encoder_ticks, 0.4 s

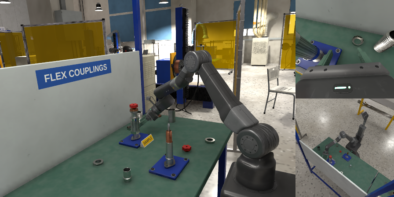R joints 25 54 62 58 42 94, 743 -212 69, 70 31 -64, 39 -92 -1, 80. Torso joints 392. Base. Camera 11 912 580, 50 -83 -26, -86 -50 -5
2329,2659,2759,2712,2528,3122,80,392,0,0,2048

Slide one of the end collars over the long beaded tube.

2284,2732,2637,2600,2408,3359,80,392,0,0,2048
